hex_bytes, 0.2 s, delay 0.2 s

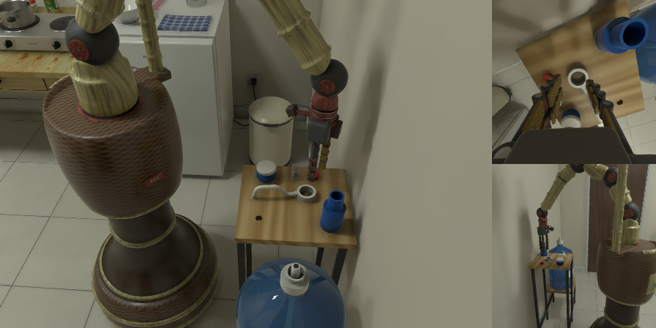R 176 749 772, -1 100 -1, -41 -1 -91, 46. Base. Camera 853, -1 69 73, 100 1 0

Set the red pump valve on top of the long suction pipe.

7DB6FD910800800800A7A800800800
